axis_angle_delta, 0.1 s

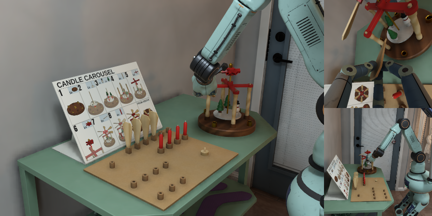R 492 -149 1014, 41 -70 -58, -46 40 -80, 1, tips 0 -10 146, 7 4 145, -5 4 146. Base. Camera -200 1002 1436, 58 -74 -35, -79 -62 2

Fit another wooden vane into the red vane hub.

position: -2.7 -1.5 1.7; rotation: -0.92 0.15 0.37 15.0; gripper: 0.0; thumb: 0.0 1.1 -0.5; index: -0.8 -0.7 -0.5; middle: 0.8 -1.1 -0.7
